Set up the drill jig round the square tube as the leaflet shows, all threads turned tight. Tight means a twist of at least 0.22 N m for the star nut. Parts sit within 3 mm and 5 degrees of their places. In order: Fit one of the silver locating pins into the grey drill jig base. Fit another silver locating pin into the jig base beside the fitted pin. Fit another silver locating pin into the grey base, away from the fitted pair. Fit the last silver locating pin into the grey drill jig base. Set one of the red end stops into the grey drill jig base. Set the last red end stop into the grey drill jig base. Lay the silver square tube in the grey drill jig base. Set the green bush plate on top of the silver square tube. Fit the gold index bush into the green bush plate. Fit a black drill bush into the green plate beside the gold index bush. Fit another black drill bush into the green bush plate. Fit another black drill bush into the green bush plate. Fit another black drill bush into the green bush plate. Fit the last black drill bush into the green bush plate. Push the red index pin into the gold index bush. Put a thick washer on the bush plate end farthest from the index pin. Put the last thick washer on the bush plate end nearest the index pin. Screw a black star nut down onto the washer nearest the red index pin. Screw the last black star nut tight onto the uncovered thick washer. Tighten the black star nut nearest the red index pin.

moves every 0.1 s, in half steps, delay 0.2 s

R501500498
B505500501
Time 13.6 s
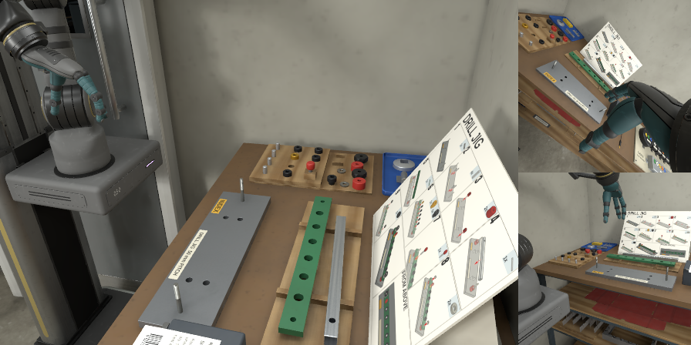C528 R420556418500600500595500470081t513490603i518589604m503590605e380512500

B518501504
B534503507
B545504509
B546504509
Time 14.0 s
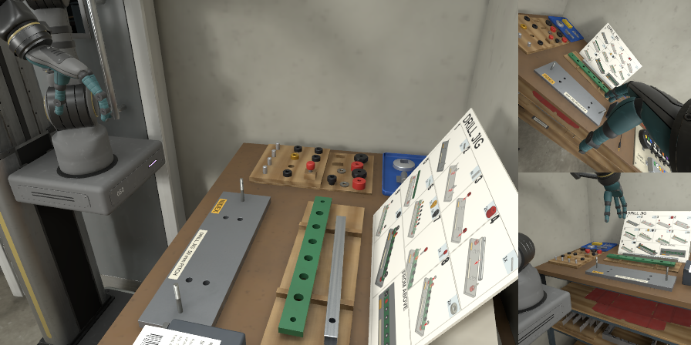C528 R425556418501600500596499471081t513490603i518589604m503590605e383512499

B539503508
B525502505
hold
hold
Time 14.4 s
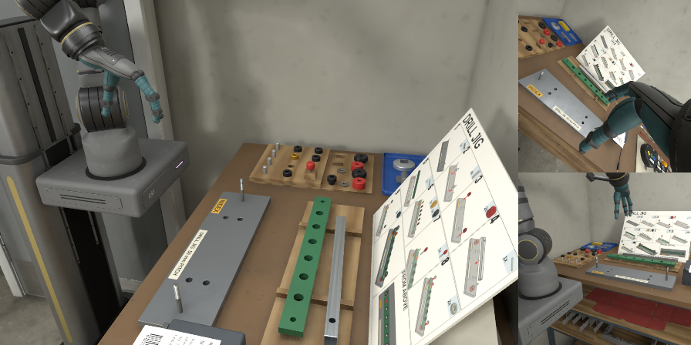C528 R446557415500600500596500473081t513490603i518589604m503590605e401512496

hold
hold
hold
hold
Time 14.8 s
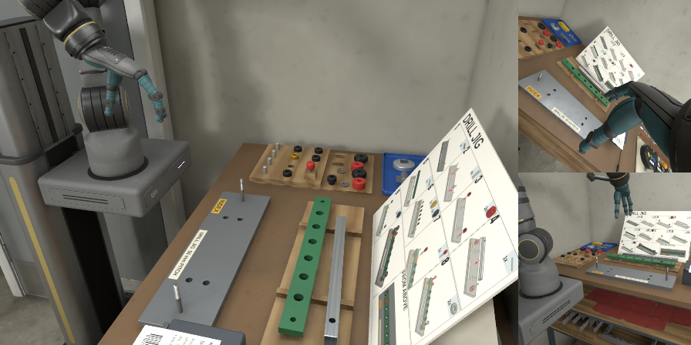C528 R446556415500600500596500473081t513490603i518589604m503590605e403512495

hold
hold
hold
Ri501500500m501500500
Ri502500500
Rm502500500
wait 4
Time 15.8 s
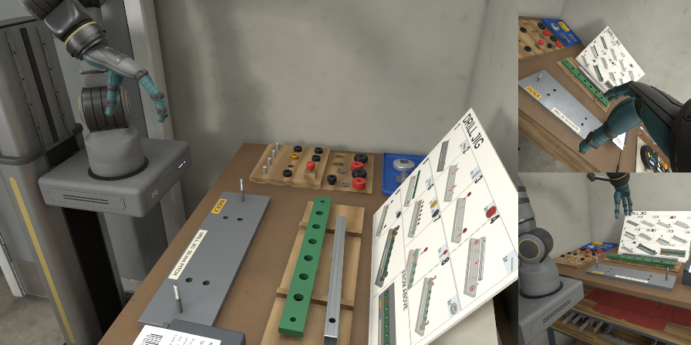C528 R446556415500600500596500473081t513490603i520589604m506590605e403512495

R511508511500494500500t500504501i500493501m500496500
R522520527500486500500t500509501i500487501m500490500
R540534549500474500500t500511501i500486501m500488500
R554546568500464500500t500513500i500489500m500488500
R564558584500456500500t500511500i500489500m500488500
R569564593500452500500t500511500i500489500m500488500
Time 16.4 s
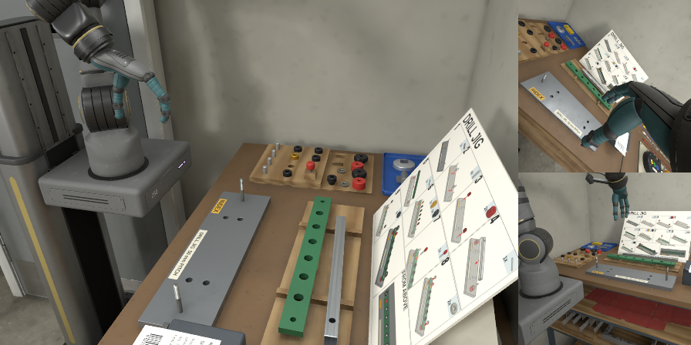C528 R449559418500600500598500479069t513498605i520577606m505581605e402512496

R573568598500450500500t500513500i500489500m500488500
R574568599500448500500t500511500m500488500
R574570599502448501500t500510500i500494500m500495500
R574570599502448501500t500503500i500496500m500495500
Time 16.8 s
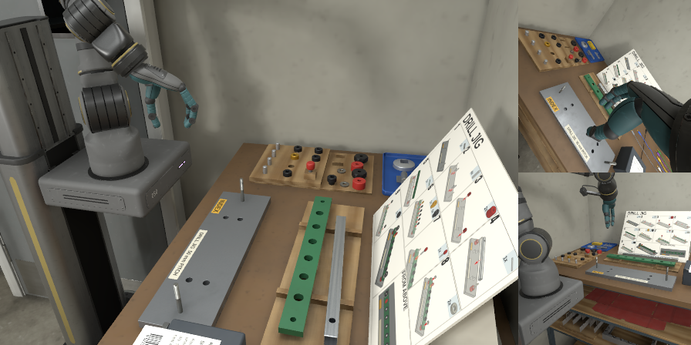C528 R459568432500600499600500504041t513512605i520563606m505566605e400513499

R576570601503448500500t500503500m500497500
R576570601501448498500t500503499i500497499m500497499
R576568601501448498500t501511497i500494498m500494498
R576568601501448498500t500502500i500499500m500499500
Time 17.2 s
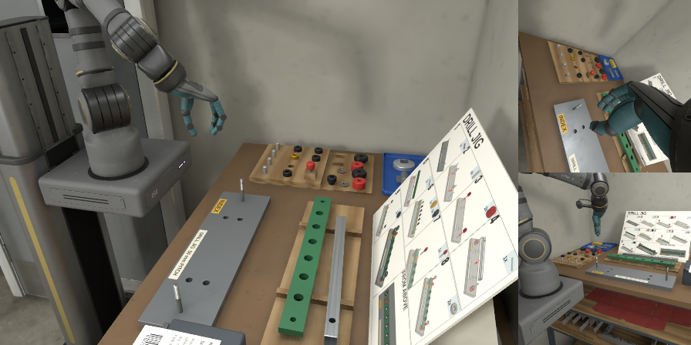C528 R471579448499600500595501531026t513520605i520557606m505558605e400512495

R574568599500448500500t500505499i500498500m500498500
R574570599500448500500t499496501i500503501m500502501
R574570599501448498500
R573572598501448498500
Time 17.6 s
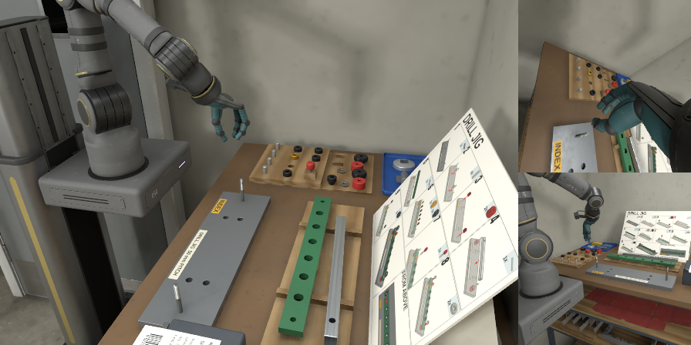C528 R483590464500600500582500557017t513525604i520554605m505555605e405511487

R571574594501450498500
R564576586501452498500
R549576564501460498500e587530441
R530572539501470498500e572532447
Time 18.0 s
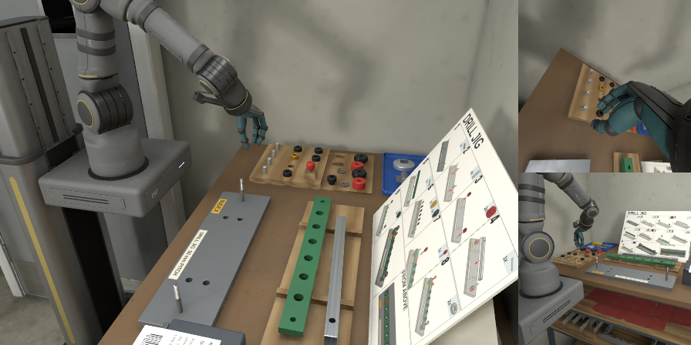C528 R494601479499600500563501578021t512522604i520556605m505556605e418512477

R515558520501482498500
R507542508
R502526501500496500500
hold
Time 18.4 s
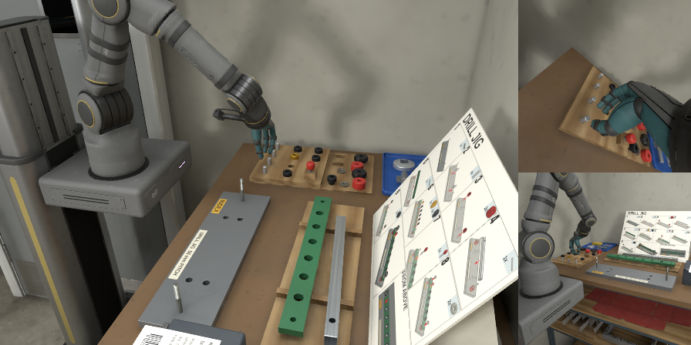C528 R500613488500600500547500588022t512522604i520556605m505556605e430516469

hold
hold
hold
hold
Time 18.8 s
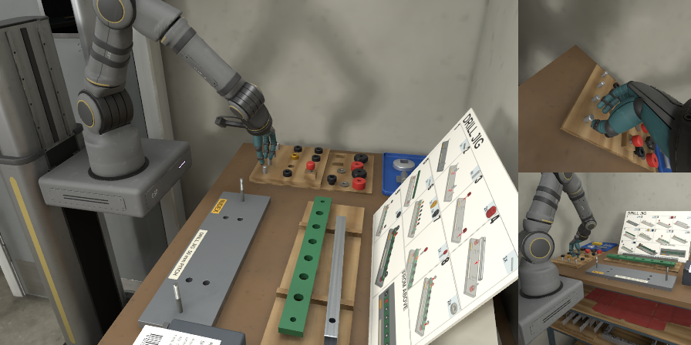C528 R500616488500600500546500589022t512522604i520556605m505556605e432518467

hold
hold
R501498498
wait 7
R500510500
R499520502
R499530502
R499534502
R500528500
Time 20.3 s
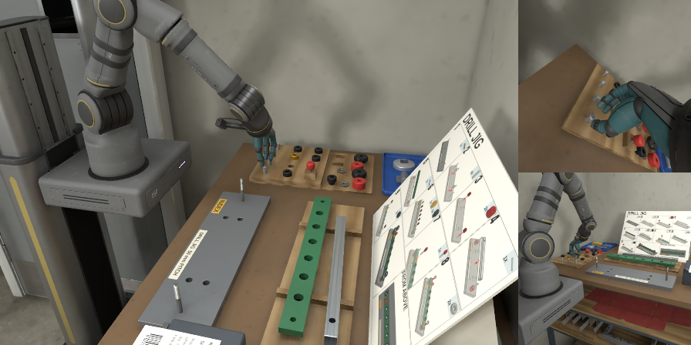C528 R500618488500600500546500589022t512522604i520556605m505556605e433518467

R500522500
hold
hold
hold
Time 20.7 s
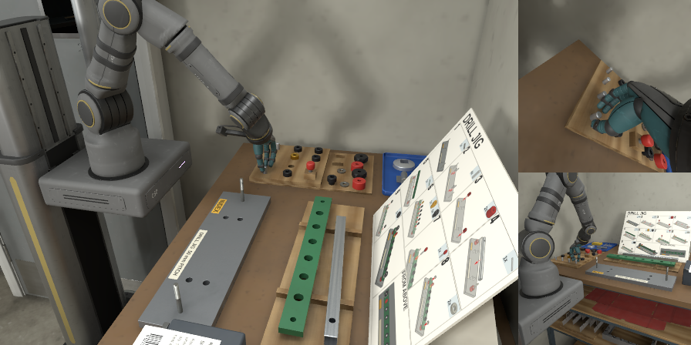C528 R500622488500600500546500589022t512522604i520556605m505556605e436520465

hold
R500500497t500502500i500497500m500497500
Rt500505500i500495500m500495500
Ri500495500m500495500
Rt500504500i500494500m500495500
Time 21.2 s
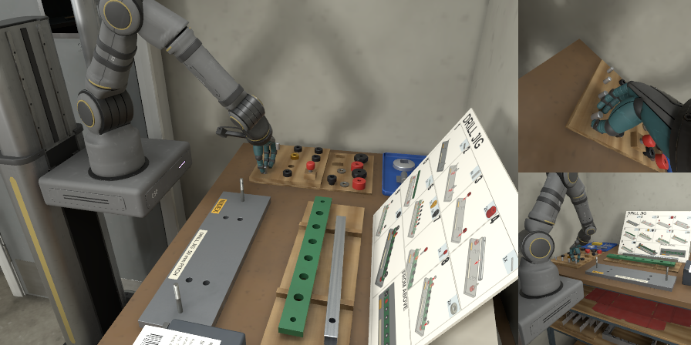C528 R500623488500600500546500589019t512523604i520555605m505555605e436520464

Rt500503500i500494500m500495500
Rt500503500i500494500m500495500
Rt500504500i500494500m500495500
Rt500499500i500499499m500495500
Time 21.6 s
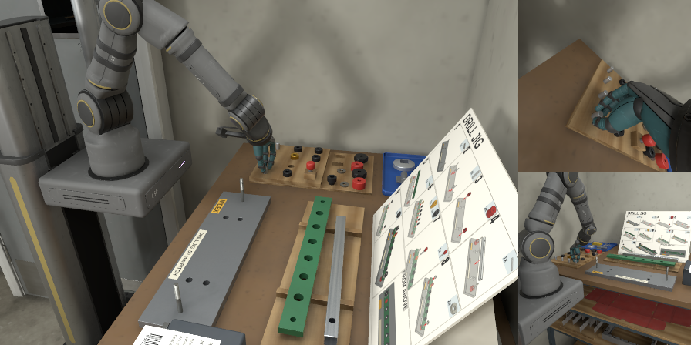C528 R500623488500600500546500589008t512528604i520548606m505549605e436520464

Rt500501500i500497499m500499500
Rt501506498i499496498m500498498
R500498500t501508498
R500482500t501507498m500499499
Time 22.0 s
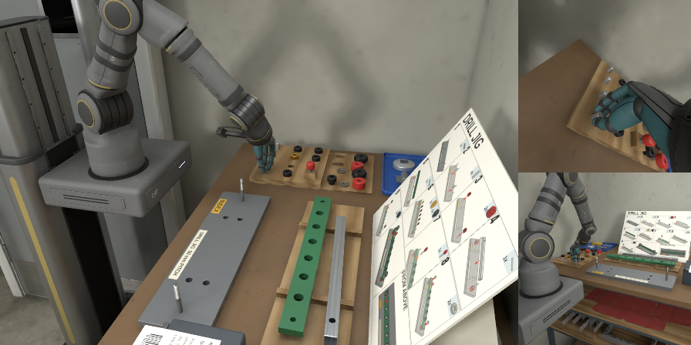C528 R500623488500600500546500589007t512527605i520546606m506546606e436520464

R501462498500502500500
R498432493500510500500
R496408482500520500500t501505499
R488396457500528500500
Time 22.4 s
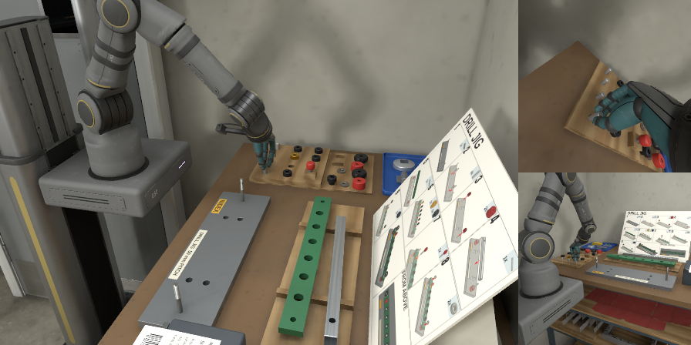C528 R500619488500600500546500589005t512528604i520546606m506546605e435519465

R480398428500534500500m499498499
R472418399500536500500t501506498i499496499
R467444377500538500500t501507498m500497499
R463474363500538500500i499495499
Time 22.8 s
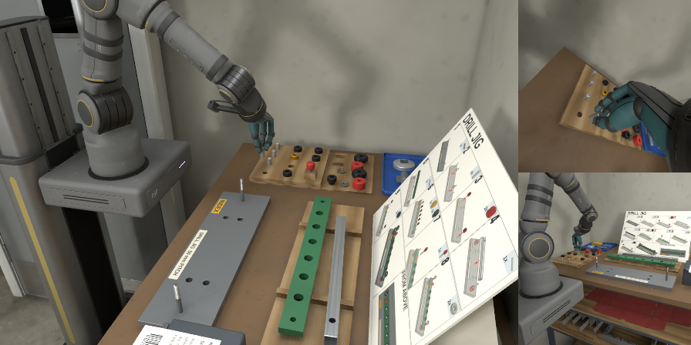C528 R498604481500600500559500581005t512528604i520546606m505546605e424514472

R460494357500538500500t501507498
R460508354500536500500
R460514354500536500500
R460516354500538500500
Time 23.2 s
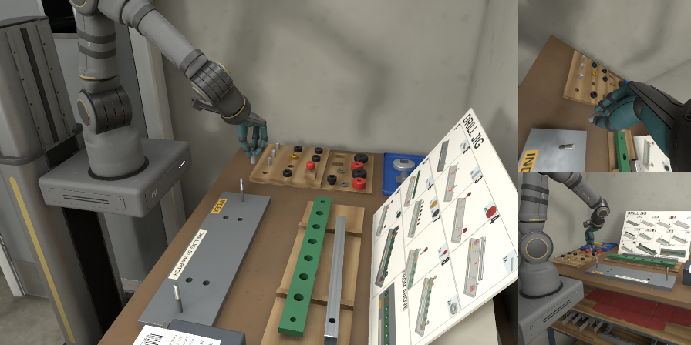C528 R493600460500600500574500567005t512529604i521546606m506546605e418512474

R460516354499538502500
R460516354499538502500
R460518354499538502500
R460518354499538502500
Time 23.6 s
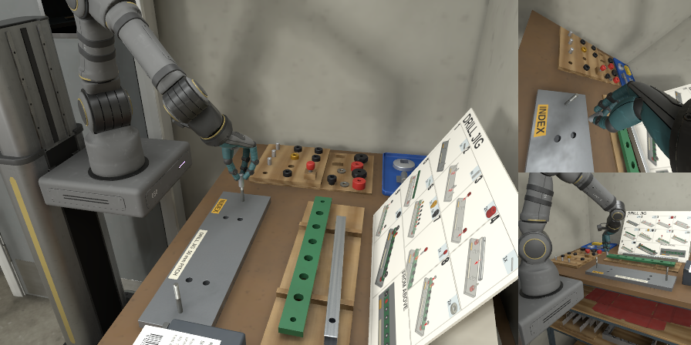C528 R487602437500600501586499551005t512529604i521546606m506546605e418513469

R458518353500538500500
R458518353498538499500
R460520354498538499500
R462524361497536500500
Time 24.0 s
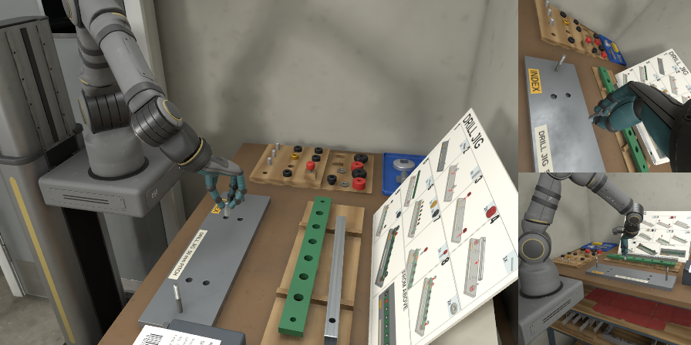C528 R480605415500600501595500532005t512529604i521546606m506546605e420516460

R465530373499536502500
R473544402499530502500
R482552435500524500500
R490552467
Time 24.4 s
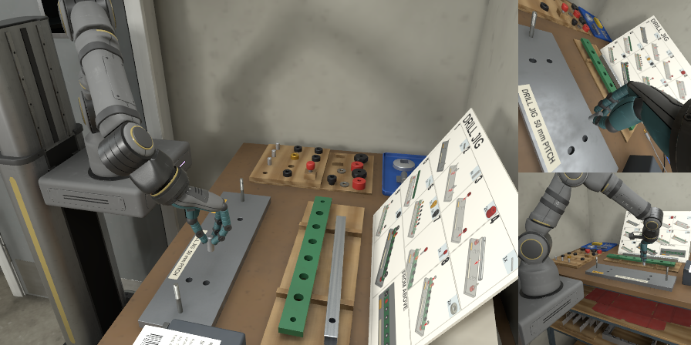C528 R474609393500600500599500513005t512529604i521546606m506546605e422521449

R497542485
R501526496
hold
R500504500
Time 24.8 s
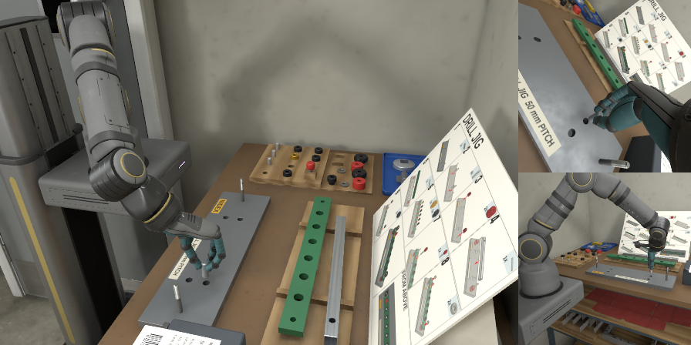C528 R473616387500600501600500505005t512529604i521546606m506546605e423526443

hold
hold
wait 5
Rt502507498i498494497
R500500500501500498500
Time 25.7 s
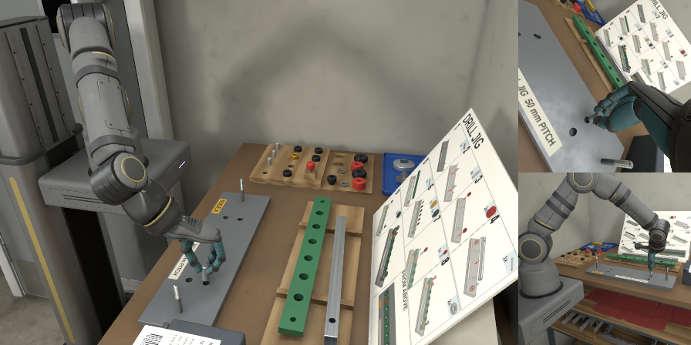C528 R473617387500600500600500505005t512529604i521546606m506546605e423526443

R499502502504500495500
R497508500506500492500
R498514499
R500520500
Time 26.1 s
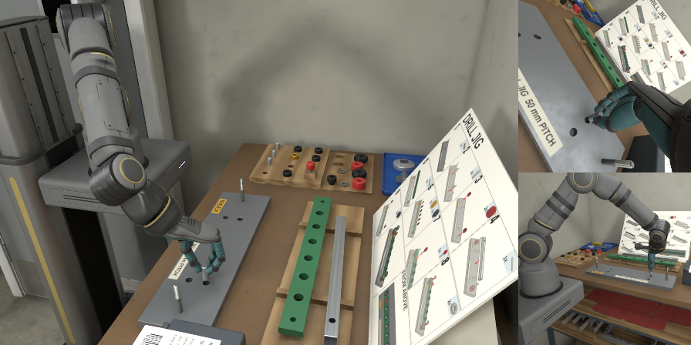C528 R473617387501600501600499505005t513529604i520546606m506546605e422527442

R500522500
R500524500
R500520500
R500514500
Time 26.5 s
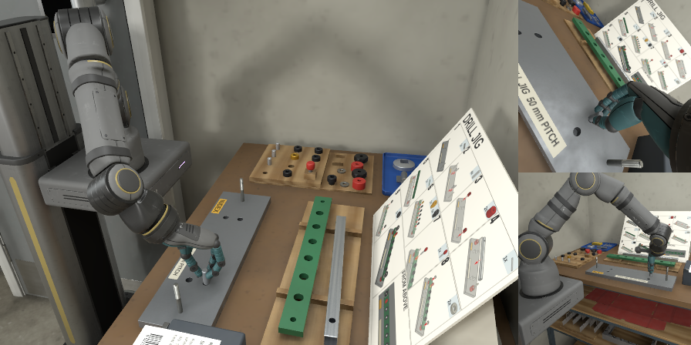C528 R472620387504600503600496505005t513529604i520546605m506546605e422528440

R500508500t501507498i499495499
hold
hold
hold
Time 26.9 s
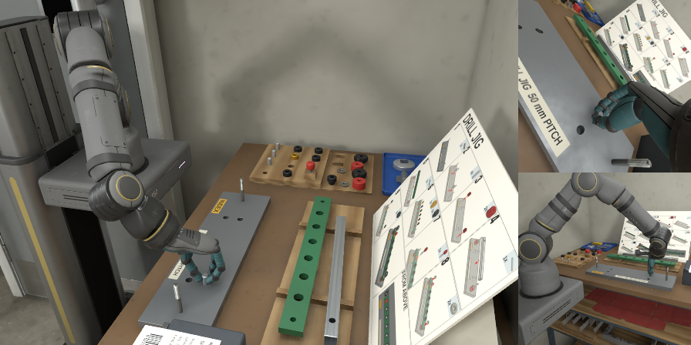C528 R472623387504600503600496505005t513529604i521546606m506546605e422529439

hold
hold
R502502501
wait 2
Rt501506499i499496499
Rt500502500i500498500m500499500
Rt500499500i500501500m500501500
Ri500502500
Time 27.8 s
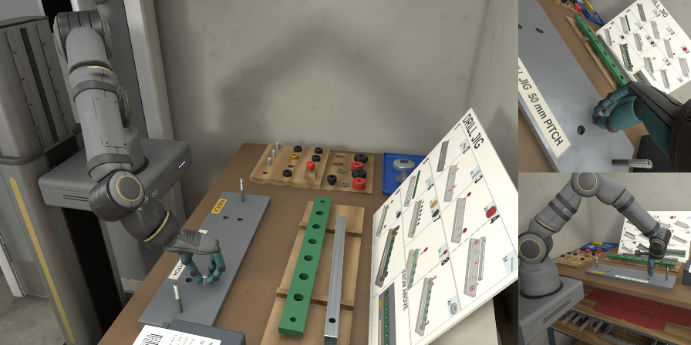C528 R472623387504600503600496505005t513529604i521546606m506546605e422529439

Rt500498500i500504500m500502500
Rt500498500i500504500m500503500
Rt500495500i500507499m500507500
Rt500493500i500514498m500509500
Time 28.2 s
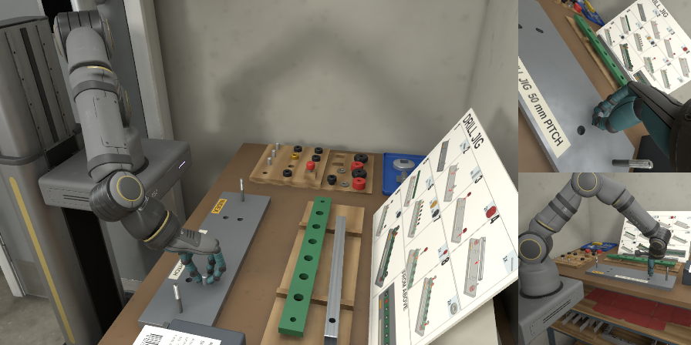C528 R472623387504600503600496505007t512526605i520546607m506547605e422529439

Rt500496500i500510499
Rt500499500i500506499
R500496500t500501500
R500484500
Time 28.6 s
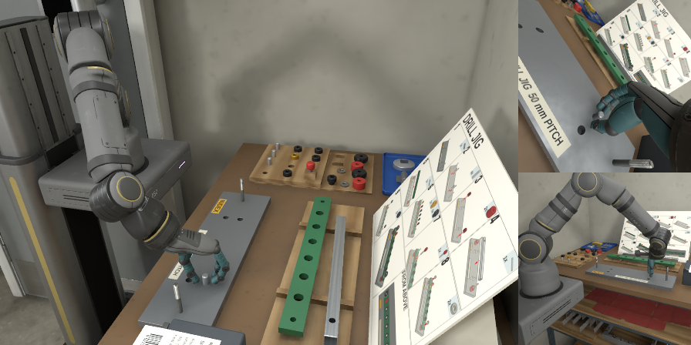C528 R472623387504600503600496505023t512521605i520556605m506556605e422529439

R500466503
R506448518500492500500
R512434540499482502500
R521436573499472502500
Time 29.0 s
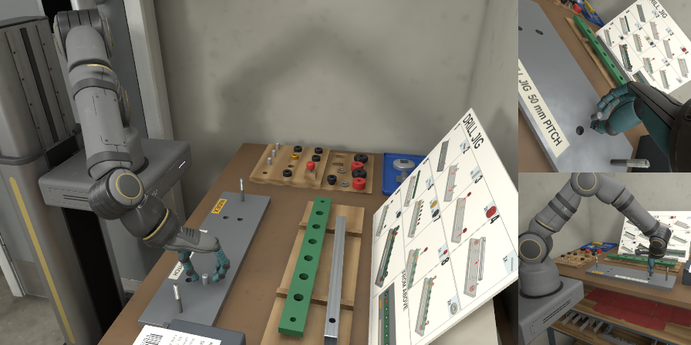C528 R472621387504600503600496505023t512521605i520557605m506557605e422529440

R531446603499466502500
R536460625499462502500
R537472637500460500500
R539480641500458500500
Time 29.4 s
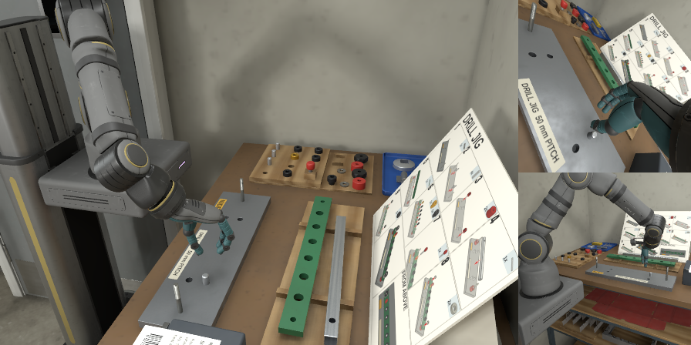C528 R475612396503600503599497517023t512522605i520557605m506557605e421523447

R538486642502458501500
R538488642500458503500
R538490642499460502500
R540490643499460502500
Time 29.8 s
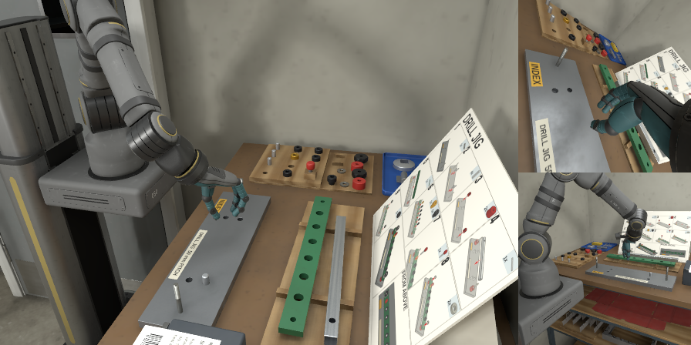C528 R481608418502600502593497538023t512522605i520557605m506557605e421517457

R540490643500460500500
R539490641500458500500
R539490641500458500500
R538490642500458500500
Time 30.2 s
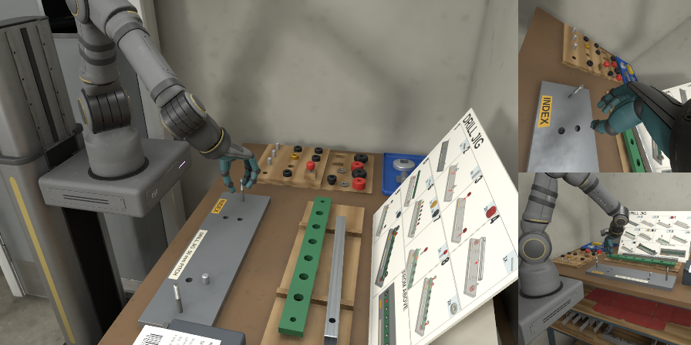C528 R487606440501600502582498557023t512522605i520557605m506557605e420514465

R538490642500460500500
R538490642500460500500
R538490642500460500500
R538494642500460500500
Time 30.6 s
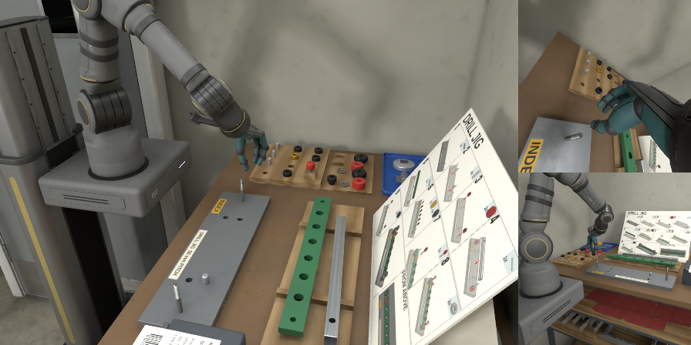C528 R493605463500600501567499574023t512522605i520557605m506557605e421513470

R539500641500460500500
R537516631498460499500
R532532614498462499500
R522550581498468499500
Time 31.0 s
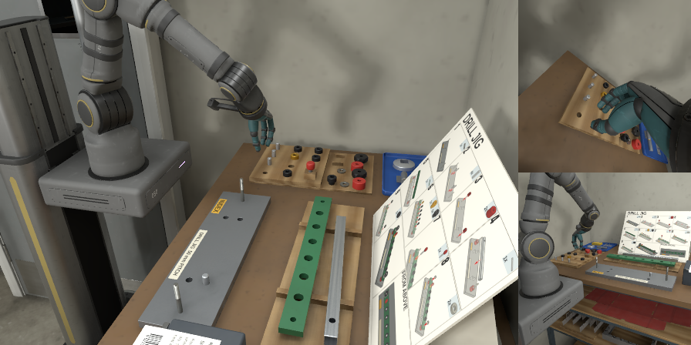C528 R499604485500600501550500587023t512522605i520557605m506557605e425514472

R512562546500476500500
R505558519
R501546506501492498500
R500528500
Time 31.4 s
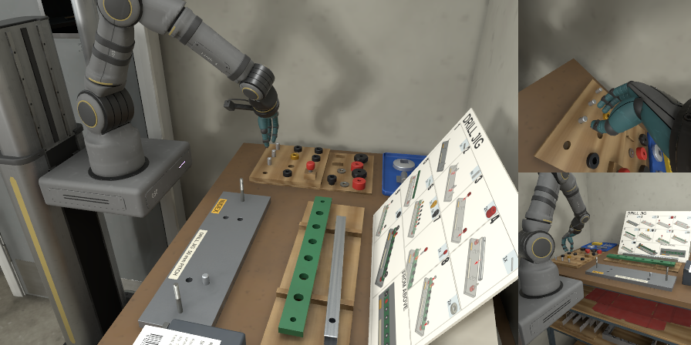C528 R503610500500600500533501594023t512522605i520557605m506557605e434518470

hold
hold
hold
hold
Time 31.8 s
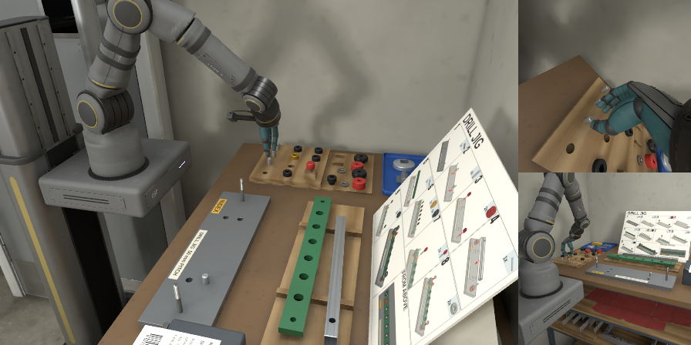C528 R503616501500600500530500595023t512522605i520557605m506557605e438520468

hold
hold
hold
R500498497
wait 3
R501510498
R501520498
R501528498
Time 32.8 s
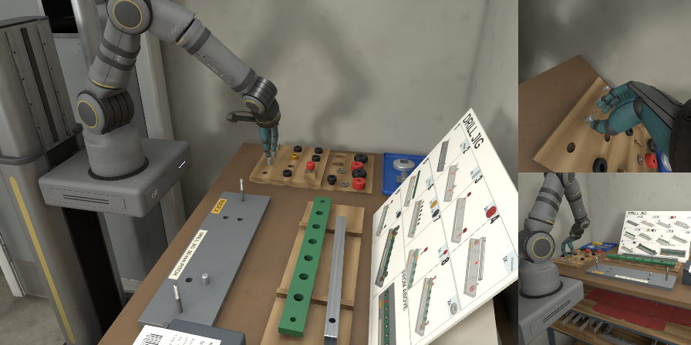C528 R503616500500600500530500595023t512522605i520557605m506557605e438520468

R498530499
R498526499
R498520499
hold
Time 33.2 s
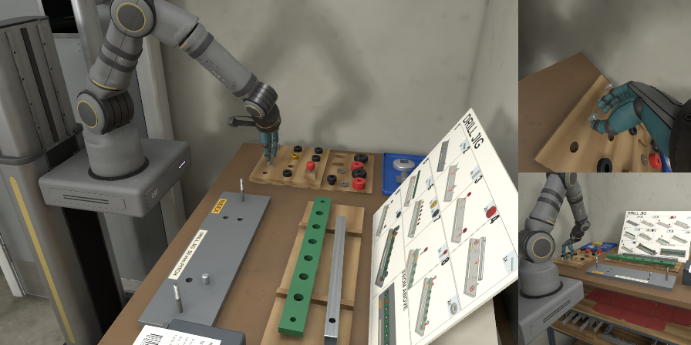C528 R504620500500600500530500595023t512522605i520557605m506557605e440522467

hold
R501502498
hold
hold
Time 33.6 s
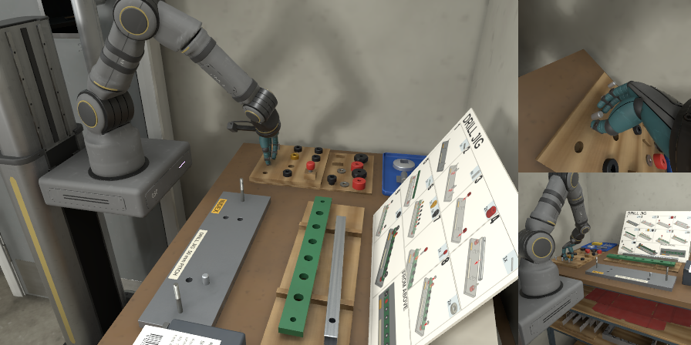C528 R503623500500600500530500595023t512522605i520557605m506557605e441523466

hold
Rt500504500i500498500m500497500
Rt500506500i500496500m500495500
Rt500506500m500495500
Rt500506500i500496500m500494500
Rt500505500i500496500m500494500
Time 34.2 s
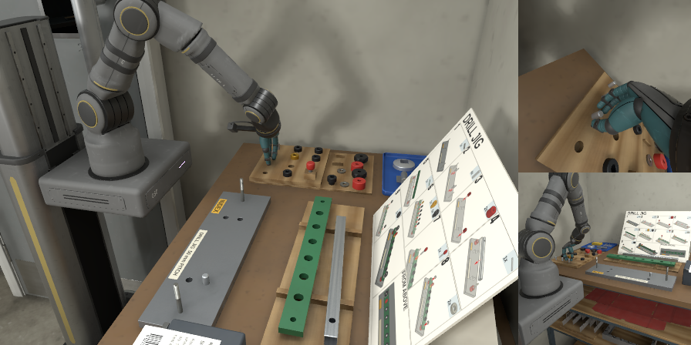C528 R503623500500600500530500595018t512524605i520555605m506555605e442523466

Rt500505500i500496501m500494500
Ri500496500m500494499
Rt500501500i500494500m500499500
Rt501505498i499498499m499498499
